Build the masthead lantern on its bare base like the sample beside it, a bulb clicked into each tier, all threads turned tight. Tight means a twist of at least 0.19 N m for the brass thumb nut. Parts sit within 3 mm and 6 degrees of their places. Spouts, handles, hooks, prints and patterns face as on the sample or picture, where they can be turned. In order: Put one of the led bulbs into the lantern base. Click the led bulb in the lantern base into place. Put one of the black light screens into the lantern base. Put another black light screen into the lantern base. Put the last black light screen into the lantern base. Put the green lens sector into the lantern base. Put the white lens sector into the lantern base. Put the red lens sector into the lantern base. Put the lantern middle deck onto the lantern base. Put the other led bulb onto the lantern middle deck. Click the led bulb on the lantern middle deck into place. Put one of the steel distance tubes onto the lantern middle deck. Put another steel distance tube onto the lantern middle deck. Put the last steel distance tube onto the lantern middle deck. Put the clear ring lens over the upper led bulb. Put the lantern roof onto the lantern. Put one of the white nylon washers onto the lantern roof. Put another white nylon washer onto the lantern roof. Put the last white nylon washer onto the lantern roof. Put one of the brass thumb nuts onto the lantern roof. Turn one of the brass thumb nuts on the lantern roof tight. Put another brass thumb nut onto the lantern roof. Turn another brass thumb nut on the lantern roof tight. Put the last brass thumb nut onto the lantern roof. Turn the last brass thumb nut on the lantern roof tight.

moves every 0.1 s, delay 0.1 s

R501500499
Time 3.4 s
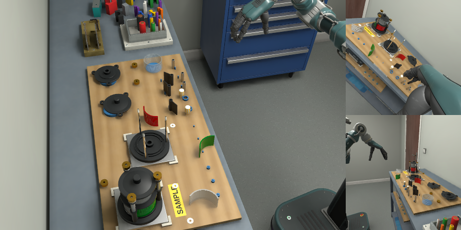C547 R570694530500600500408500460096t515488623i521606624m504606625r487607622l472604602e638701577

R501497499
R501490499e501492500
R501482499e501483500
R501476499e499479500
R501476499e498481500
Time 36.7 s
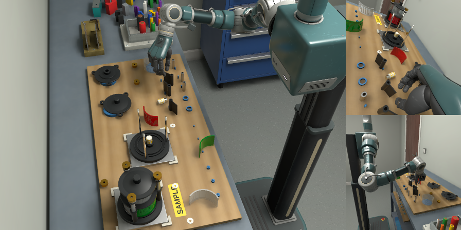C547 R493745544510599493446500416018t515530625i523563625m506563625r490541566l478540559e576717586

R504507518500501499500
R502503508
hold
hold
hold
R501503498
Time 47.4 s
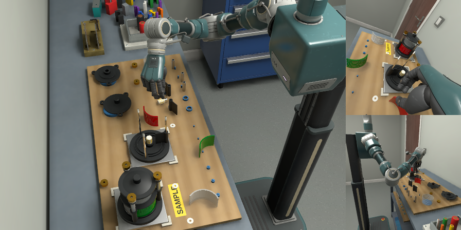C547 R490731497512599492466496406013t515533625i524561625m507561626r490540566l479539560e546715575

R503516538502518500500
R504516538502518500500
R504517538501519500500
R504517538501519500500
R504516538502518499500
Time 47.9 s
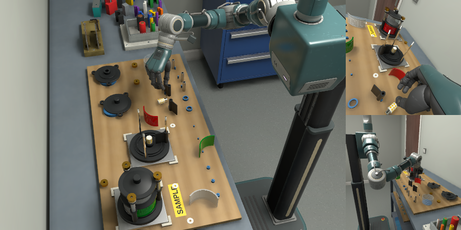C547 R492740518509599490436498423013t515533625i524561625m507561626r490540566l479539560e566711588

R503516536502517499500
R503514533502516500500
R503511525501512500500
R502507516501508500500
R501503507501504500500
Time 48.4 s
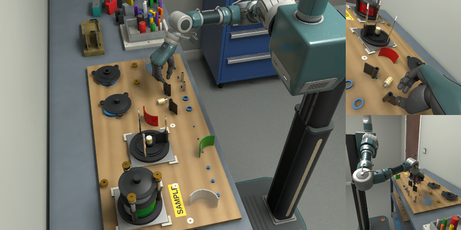C547 R493747534508599489419500441013t515533625i524561625m507561626r490540566l479539560e580710591

hold
R501500499
hold
Rt500498500i500501500m500502500
R501503499t500497500i500502500m500503500
R501507498
R502511498
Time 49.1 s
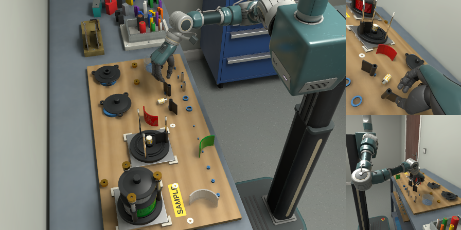C547 R493748535508599490419500442016t515531625i524562625m507563625r490540566l479539560e580711591

R501512499
R501511500
R501509499
hold
R501501499
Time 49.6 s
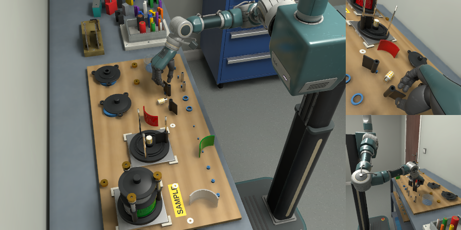C547 R493754535508599490419501442018t515530625i524563625m507564626r490540566l479539560e582712590

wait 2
Rt500507500i500496501m500494500
Ri500496501
Rt500507500i500495500m500494500
Rt500506499i500492499m500494499
Rt500506499i500493499m500494499
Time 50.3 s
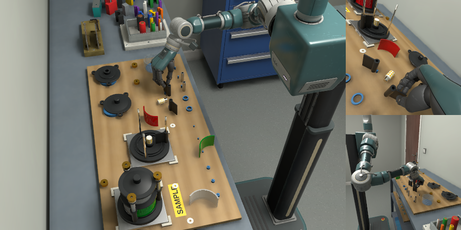C547 R493754535508599490419500442006t515537625i524559626m507558626r490540566l479539560e582712590

Rt500505500i500494500m500494500
R501496499t500502499i499499499m499499499
R501489499t501510496i499496498m499497498r500500498l500501498
R500480494500501500500t502517493i498494497m499494496r500500497l501500497e495498501
R499471484500504500500t502518492i498492497m499492496
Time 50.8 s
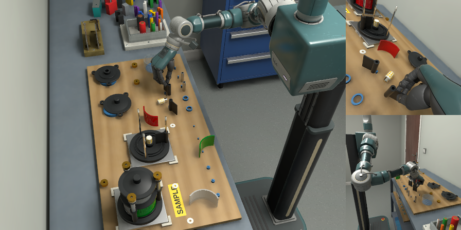C547 R493751534508599490418500442000t515540624i524554625m506554625r490540565l478539559e581712590

R496467471500508500500t502517493i498491497r500500497l501501497
R494469459501511500500r500500497l501501497
R492474452500513500500m500491496e461514482
R492478449500514500500i498491496r500500497l500500498e458521471
R492480448500514500500e455523462
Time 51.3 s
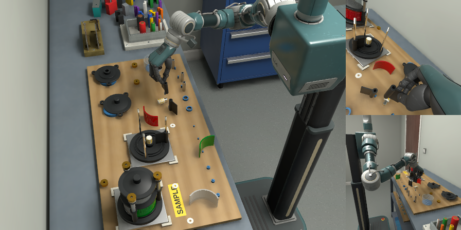C547 R489736516506599489410501457000t515541624i524554626m506554625r491540561l479540555e563717582

R492480448499514500500r500500497l500500498e453521454
R492480448499515500500
R493479448500515501500
R493479447500514501500r499501499l500501499
R493480447500514500500
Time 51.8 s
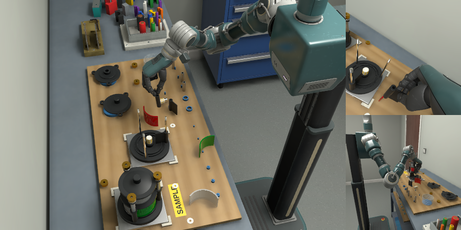C547 R485725488502599488401500483000t515541624i524554625m506554625r491540558l479540552e538725554

R493480448500514500500
R493480448500514500500r500501499l500501499
R493480449500513500500e465476452
R494481451500512500500e454451476
R495486462500511500500r500502499e459447489
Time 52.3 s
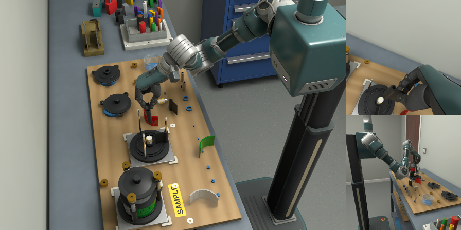C547 R480715460499599488400500508000t515541624i524554625m506554625r490541557l478542551e517714527

R496495477500508500500e477467492
R499500488499504500500e492488494
R501501495
R502499498
hold
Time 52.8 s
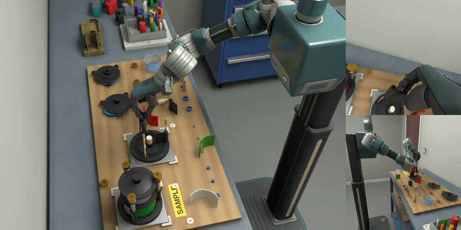C547 R478713451497599488402500519000t515541624i524554625m506554625r490543556l478542551e511705524

hold
R502501499500500503500
R504503499501501508500
R505505500502501510500
R503505500501501506500
R501505499
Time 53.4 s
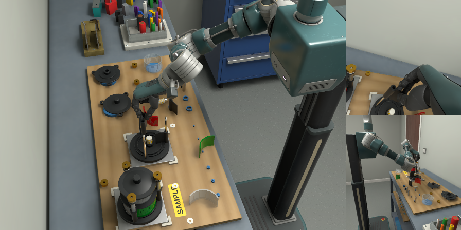C547 R479714451487599489402489519000t515541624i524554625m506554625r490543556l478542551e512707525

R501506499
R501506499
R501505500
R501505500
R502505499
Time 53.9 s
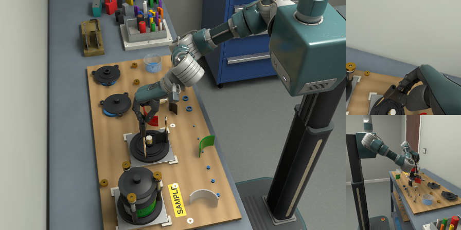C547 R478717451487599489403489520000t515541624i524554625m506554625r490543556l478542551e513708526

R502505499
R502505499
R501504499
R501502499
hold
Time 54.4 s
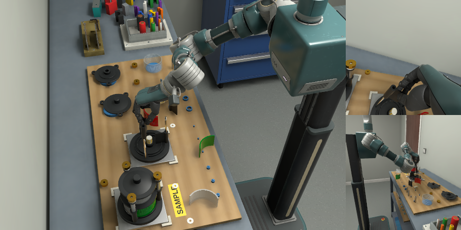C547 R479720451487599489403489520000t515541624i524554625m506554625r490543556l478542551e514709527

hold
R502505499
R502512499t501516494m499491495
R501519499
R501524499
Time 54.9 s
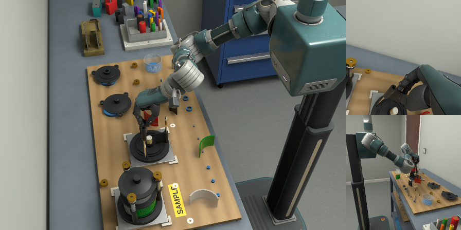C547 R479724451487599489403489520000t515541624i524554625m506554625r490543556l478542551e515712528

R501527500e507508509
R501528500
R501528500500499500500
R501527499
R501525499
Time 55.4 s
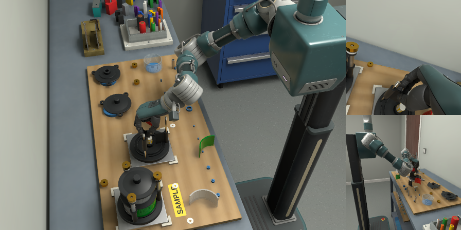C547 R479738451487599489402489519000t515541624i524553625m506554625r490543556l478542551e520717531

R501523499
R501517499
R502510500
R501503500
hold
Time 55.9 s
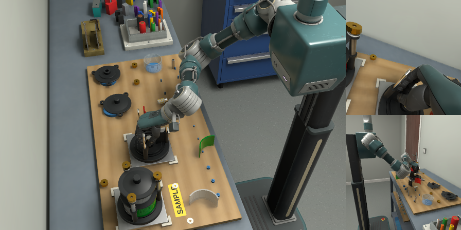C547 R479748451487599489402489518000t515541624i524553625m506554625r490543556l478542551e522719533

R501500499
Re497497501
hold
hold
Rt501512496i498494498m500493497
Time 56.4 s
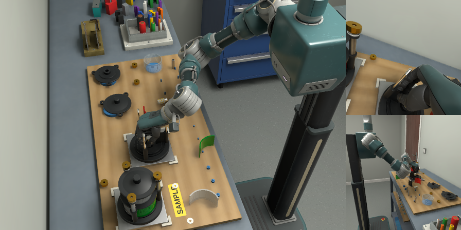C547 R479748451487599489402489519000t515540624i523554625m506554625r490543556l478542551e522719533

Rt500504499i499498499m500498499
Rt500499500i500501500m500501500
Rt500499500
Rt500498500i500502500m500502500
Rt500498500i500502500m500502500
Rt500495500i500505500m500505500r500499501l500499501
Rr500499502
Rr500498506l500498505
Ri500502500r500499504l500499504
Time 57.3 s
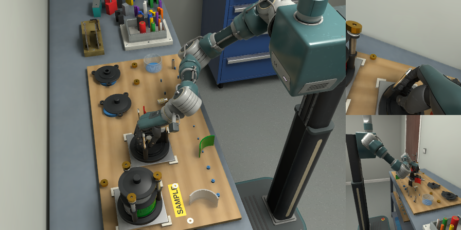C547 R479748451487599489402489519010t514534624i524559625m506560625r490542557l478541552e522719533

R501498499m500501500r500497504l501498504
R501492499r500498503l501499503
R501483499r500499503l501499503
R502470499500499500500r500500502
R502461500501497500500r500500502
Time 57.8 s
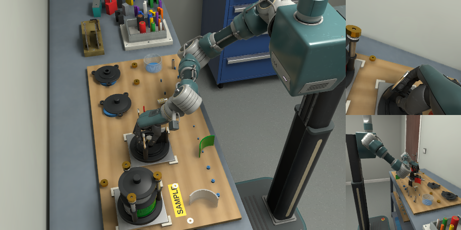C547 R479743451487599489402489518012t514534624i524561625m506561625r490539564l479539558e520717532

R503468504501491500500r500501502l500500501
R504480507500485500500e495487522
R504488509500482500500
R504491509500481500500
R505493508500480499500
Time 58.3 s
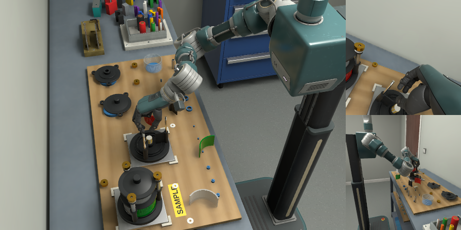C547 R480730454490599487401490496012t515533624i524561625m506561625r490540566l479539559e518711542

R505493507501480499500
R504493507500481500500
R504494508500481500500
R505494509500481499500
R505494508500481499500
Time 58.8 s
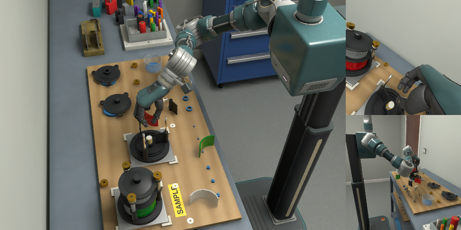C547 R482727459496599486408491461012t515533624i524561625m506561625r490540566l479539559e520705555

R505496507500481500500e504485523
R504497508500481500500
R504498508501481500500
R504498508501481500500
R505499508500481500500
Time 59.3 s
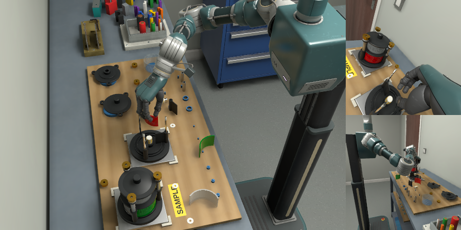C547 R484725463502599486428492431012t515533624i524561625m506561625r490540566l479539559e522698565

R505500508500481500500
R505500507501481500500
R504500507501481500500
R505501507500481500500
R505501508500481500500
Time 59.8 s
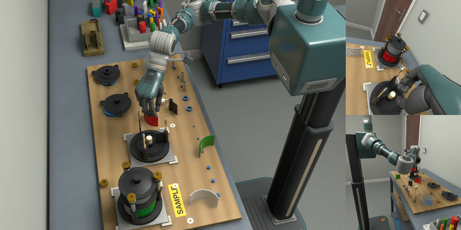C547 R485725468507599488453493412012t515533624i524561625m506561625r490540566l479539559e523695569

R505502508501481500500
R505502507501481500500
R505502507501481500500
R505502507501481501500
R505503508501480501500
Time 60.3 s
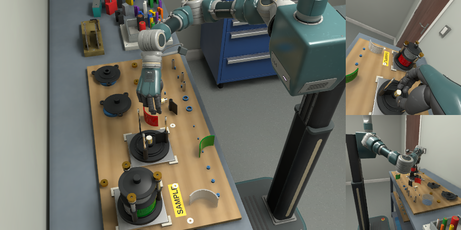C547 R488726473511599493489494401012t515533624i524561625m506561625r490540566l479539559e523694570

R505503508500480500500
R505503507500481500500
R505503507501481501500
R505503507501481501500
R505503508501481500500
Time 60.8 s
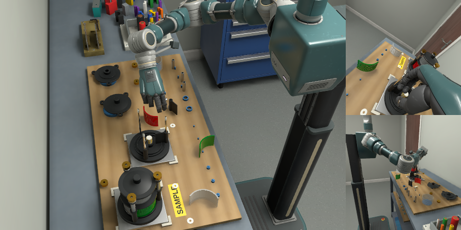C547 R490728477511599497525495403012t515533624i524561625m506561625r490540566l479539559e521695566

R505504508501481500500
R505504508501481501500
R505504507501481501500
R505504507501481501500
R505504507501481500500
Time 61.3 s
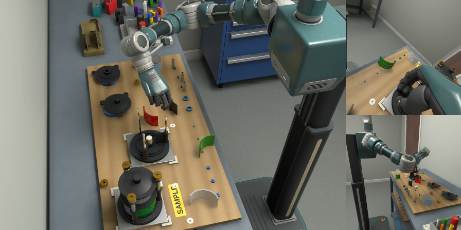C547 R492731482511599503557496418012t515533624i524561625m506561625r490540566l479539559e518695562

R506504507501481500500e494497492
R506505508501481501500e494496493
R505505508501481501500
R505505508501481500500
R505505507501481500500
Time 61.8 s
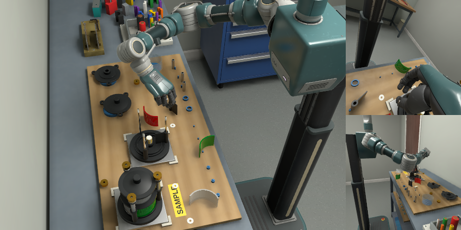C547 R494733487508599507582497443012t515533624i524561625m506561625r490540566l479539559e515695558

R506505507501481501500e494491496
R506504507500481501500e492482499
R506504508500482501500e492481499
R505504507501483500500e493482498
R504503504501489500500e495488498
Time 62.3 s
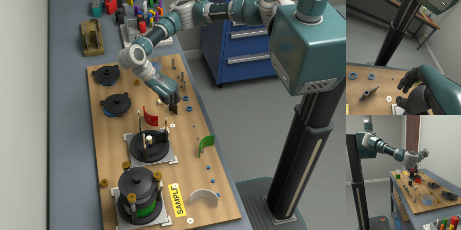C547 R496736491504599510597498474012t515533624i524561625m506561625r490540566l479539559e512687556

hold
hold
R501499500
hold
hold
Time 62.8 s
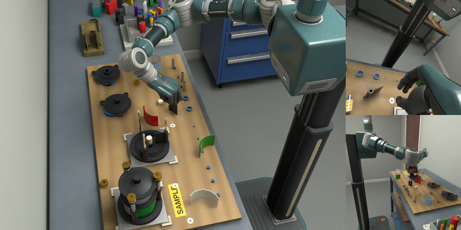C547 R497736492504599511598498481012t515533624i524561625m506561625r490540566l479539559e511686556

R503502502500492500500e496492497
R505504506500484501500e493483496
R506504507501481501500e494483497
R506504508501481501500e495485497
R506505508501481500500e495482497
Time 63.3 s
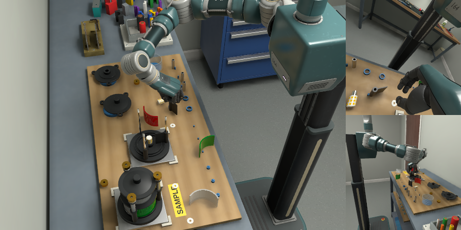C547 R498738495500599512600499503012t515533624i524561625m506561625r490540566l479539559e509679555

R506505508501481500500e494482494
R506505507501481500500e496486496
R506505507500481501500e496486495
R506506508500481501500e497489496
R506507509501481500500e498490498
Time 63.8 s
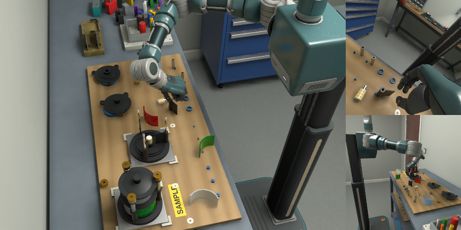C547 R500741499496599512594500534012t515533624i524561625m506561625r490540566l479539559e507672553

R505508508501483500500e497490495
R504508506501485501500e498495496
R504509504500488501500e499500497
R504509503500492500500
R502505501
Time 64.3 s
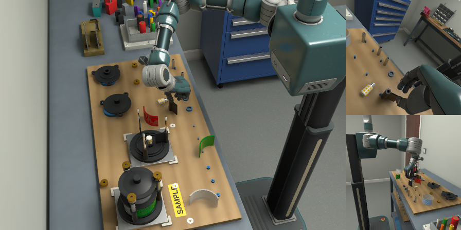C547 R502746503492599511579500562012t515533624i524561625m506561625r490540566l479539559e506669551

hold
hold
hold
R502503500t500497500i500502500m500503500
R501508500
R501511500i500502500m500502500
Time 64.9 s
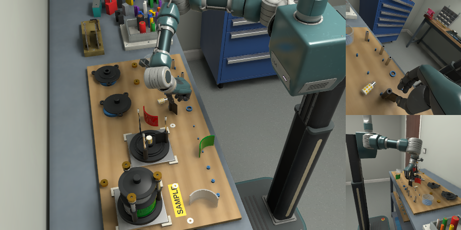C547 R502748504492599511578500563015t514532624i524562625m506562625r490540566l479539559e506670551

R501512499
R502511499
R501508499
R501504499
hold
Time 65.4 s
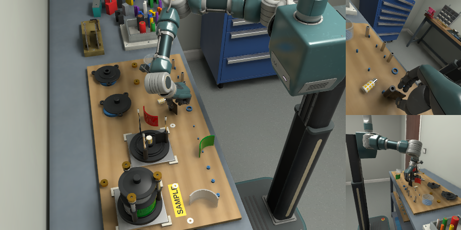C547 R502753504492599511578500563018t514531624i524563625m506563625r490540566l479539559e506673550

hold
hold
Rt501505500i500496500m500495500
hold
Rt501505500i500496500
Rt500504500i500495500m500495500
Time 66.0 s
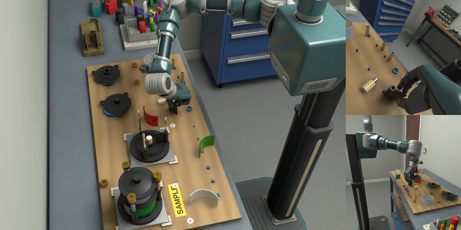C547 R502754504492599511578500563009t515535624i524559625m506559625r490540566l479539559e506673550

Rt500504500m500495500
Rt500504500i500495500m500495500
Rt500504500i500495500m500495500
Rt500501500i500495500m500496500
Rt500505498i499498499m500498499
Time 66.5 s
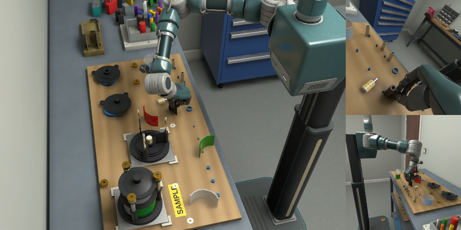C547 R502753504491599511578500563000t515538625i524554626m506553626r490540566l479539559e506673550

Rt501512495i498496497m499496497r500500498l500501498
Rt502520492i498494496m499494495r500500497l501500497
Ri498493497m499493496l501501497
R501496499m500492496r500500497l501501497
R502490499t502516494i498492497r500500497
